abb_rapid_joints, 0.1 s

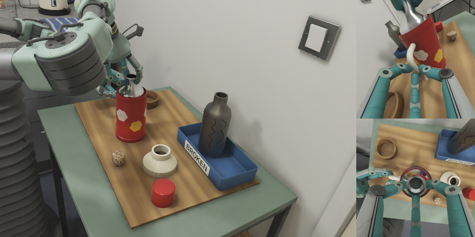R joints 116 59 -97 125 -123 102 -29, 469 -275 216, 39 2 -92, -42 -89 -19, 31, tips 0 -28 146, 25 15 146, -11 7 145. L joints 66 20 -85 106 42 -25 129, 498 -174 108, 30 -91 -28, -95 -31 0, 13, tips 0 15 146, 15 -8 145, -8 -7 145. Torso joints 309. Base. Camera 83 -1006 622, 53 65 -54, 81 -57 11
T_ROB_R: MoveAbsJ [115.7,59.4,-96.9,124.9,-123.0,102.1,-29.1], vmax, fine, tool0;
T_ROB_R: g_MoveTo 30.9;
T_ROB_R: Set_thumb [0.0,-28.0,146.0];
T_ROB_R: Set_index [25.2,14.9,145.8];
T_ROB_R: Set_middle [-11.0,6.9,145.5];
T_ROB_L: MoveAbsJ [66.5,20.5,-85.1,105.5,42.1,-25.0,129.4], vmax, fine, tool0;
T_ROB_L: g_MoveTo 12.5;
T_ROB_L: Set_thumb [0.0,15.4,146.2];
T_ROB_L: Set_index [14.6,-8.0,144.6];
T_ROB_L: Set_middle [-8.2,-6.9,144.9];
Set_torso [308.9];
Set_base [0.0,0.0,0.0];

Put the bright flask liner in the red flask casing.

T_ROB_R: MoveAbsJ [115.3,59.6,-97.0,125.0,-123.3,101.7,-28.9], vmax, fine, tool0;
T_ROB_R: g_MoveTo 33.9;
T_ROB_R: Set_thumb [0.0,-30.2,146.1];
T_ROB_R: Set_index [27.4,16.0,145.9];
T_ROB_R: Set_middle [-13.1,7.9,145.5];
T_ROB_L: MoveAbsJ [66.5,20.4,-85.1,105.4,42.1,-24.9,129.4], vmax, fine, tool0;
T_ROB_L: g_MoveTo 0.0;
T_ROB_L: Set_thumb [0.0,0.6,139.1];
T_ROB_L: Set_index [14.2,-0.6,142.6];
T_ROB_L: Set_middle [-8.6,3.3,142.4];
Set_base [0.0,-0.1,0.0];
